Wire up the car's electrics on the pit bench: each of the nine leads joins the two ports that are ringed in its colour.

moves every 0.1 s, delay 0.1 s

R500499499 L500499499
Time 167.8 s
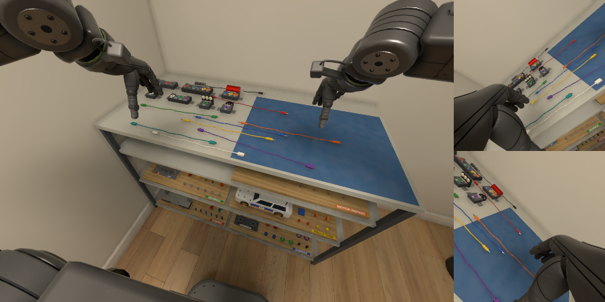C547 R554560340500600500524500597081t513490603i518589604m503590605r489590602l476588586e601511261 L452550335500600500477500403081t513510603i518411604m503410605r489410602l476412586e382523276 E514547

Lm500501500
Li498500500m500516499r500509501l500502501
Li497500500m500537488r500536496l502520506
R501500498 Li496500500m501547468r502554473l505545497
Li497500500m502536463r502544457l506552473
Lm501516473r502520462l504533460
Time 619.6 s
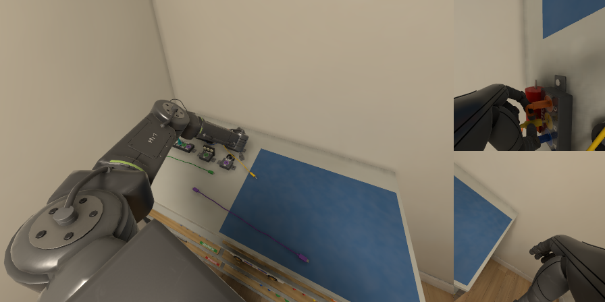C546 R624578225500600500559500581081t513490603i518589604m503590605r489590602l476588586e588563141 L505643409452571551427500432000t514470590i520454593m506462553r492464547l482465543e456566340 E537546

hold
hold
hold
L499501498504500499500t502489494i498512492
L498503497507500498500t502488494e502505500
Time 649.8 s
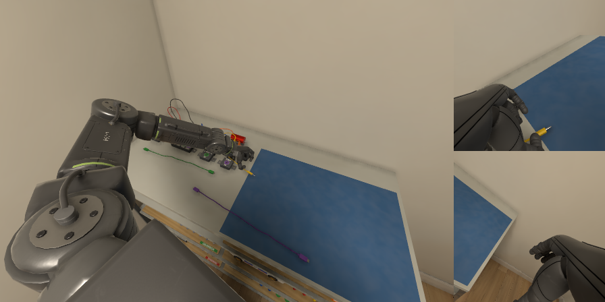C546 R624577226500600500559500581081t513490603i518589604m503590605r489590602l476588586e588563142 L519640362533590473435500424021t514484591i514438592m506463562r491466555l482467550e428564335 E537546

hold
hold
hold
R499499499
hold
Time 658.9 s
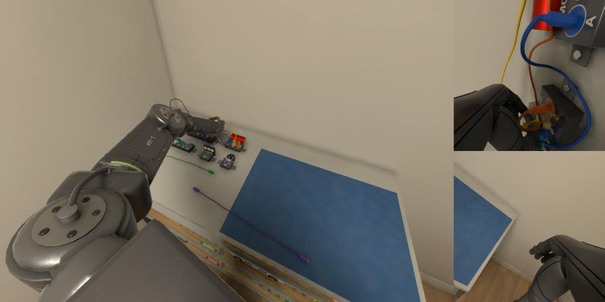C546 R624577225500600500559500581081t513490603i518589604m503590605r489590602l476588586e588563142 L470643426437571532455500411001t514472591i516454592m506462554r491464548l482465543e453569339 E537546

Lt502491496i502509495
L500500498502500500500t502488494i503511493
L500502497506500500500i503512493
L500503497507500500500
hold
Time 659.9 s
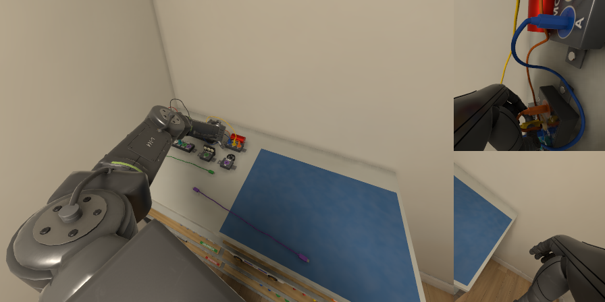C546 R624577225500600500559500581081t513490603i518589604m503590605r489590602l476588586e588563142 L471644426437569536455506411000t513471591i515454593m506462553r491464548l482465543e453570339 E537546

Lt503485492i503515490
Lt504480488i505519485
Lt504479487i505520484
hold
L499501499t504479486
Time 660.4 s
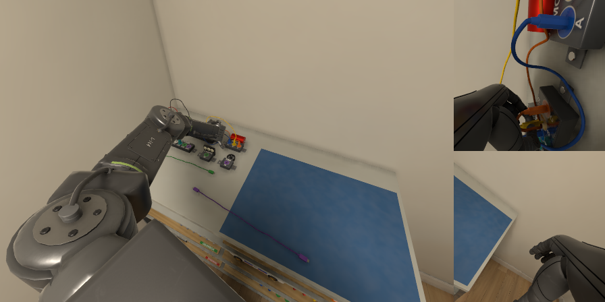C546 R624577225500600500559500581081t513490603i518589604m503590605r489590602l476588586e588563142 L471644426437569536455506411000t513471591i515454593m506462553r491464548l482465543e452570339 E537546

L499503499
L499505499500500499500
L498506499501500499500
L498507499502500498500
L497508498
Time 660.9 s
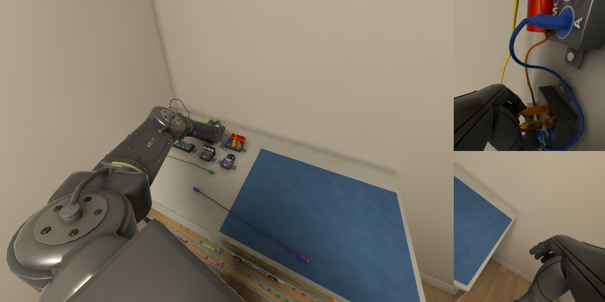C546 R624577226500600500559500581081t513490603i518589604m503590605r489590602l476588586e588563142 L470645426437569537455507411000t513470591i515454593m506462553r491464548l482465543e453571340 E537546

L498508499501500499500
L498507499
hold
hold
L499503499500500500500t505480487
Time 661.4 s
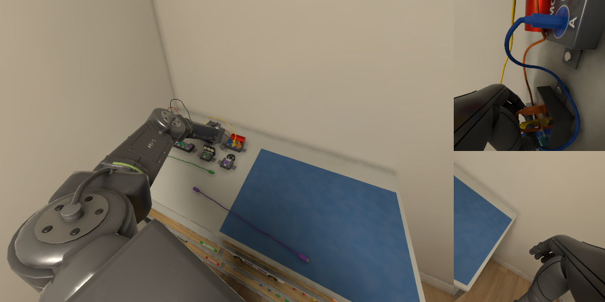C546 R624577226500600500559500581081t513490603i518589604m503590605r489590602l476588586e588563142 L470646426438569538455509411000t512470590i515453593m506462553r491464548l482465543e453572340 E537546

L500500499t504486491i504515488m500501502r500500501l500501501
L503495498t503497497i501503495m500502506r500501504l500501503
L505490496t502505500i499493498m500501506r500502506l501502506
L507482495496500498500t502506500i499491498m500500505r500501504l500501503
L507476496493500496500t501507501i499491500m500500504r500500503
L505475498490500495500t501505500i500496500m500500505r500500502l500500501
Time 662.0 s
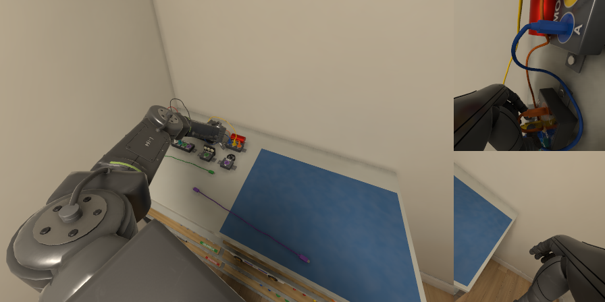C546 R624577225500600500559500581081t513490603i518589604m503590605r489590602l476588586e588563141 L472643424439571536455507411007t514474591i515447591m506463559r491466553l482467548e450567339 E537546

L504479499490501496500i500500501m500500503
L501486499493501497500i500501500
Lt500499500r500500501l500500501
hold
Lt500498500
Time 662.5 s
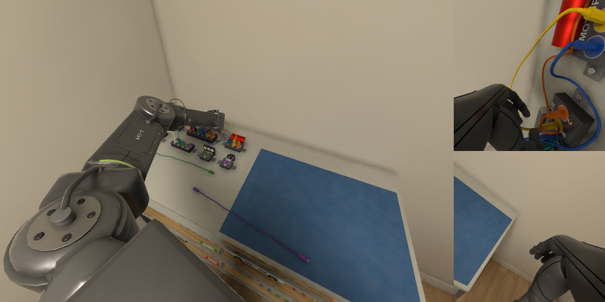C546 R624577225500600500559500581081t513490603i518589604m503590605r489590602l476588586e588563142 L473636424443577529455500411010t515477591i515445591m506464562r491466555l482467549e447563340 E537546

Ll501500501
hold
L499503500501499501500
L497509501502499503500
L495514502503500505500
L493517502503500506500
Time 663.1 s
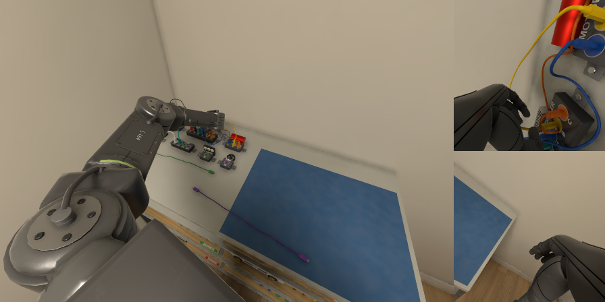C546 R624577225500600500559500581081t513490603i518589604m503590605r489590602l476588586e588563142 L473638425441575530456500410009t515476590i515445591m506464562r491466555l482467550e449565340 E537546

L492517502502500505500
L492516502502500504500
L493512502t500501501
hold
L498503500r500501500
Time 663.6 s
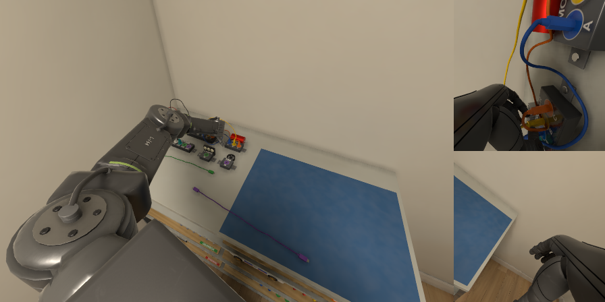C546 R624577225500600500559500581081t513490603i518589604m503590605r489590602l476588586e588563142 L470644426437571532455500411009t515476590i515445591m506464562r492466555l482467550e453570339 E537546

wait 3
Lm499500501
hold
hold
Lt500497500i500502500
Lt500495500i500505501
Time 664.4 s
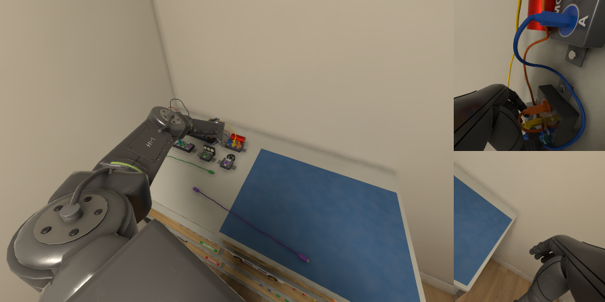C546 R624577225500600500559500581081t513490603i518589604m503590605r489590602l476588586e588563142 L470645426437571532455500411008t514475591i515446591m505464562r492467555l482467550e453570339 E537546

Li500505500
Li501505500
Li501506500
Lt500504500
Li500505500
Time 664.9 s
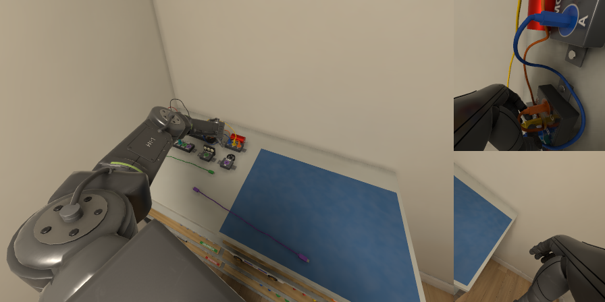C546 R624577225500600500559500581081t513490603i518589604m503590605r489590602l476588586e588563142 L470645426437571532455500411002t514473591i516452593m505464562r492467555l482467550e453570339 E537546

Lt501497498i501504497m501500500
Lt501487494i502510493m501500498r500499498l500500498
Lt503480489i504516487m500500497r500500497
Lt502484491i503514490
Lt502486493i503513492m500500497r500500498l501500498
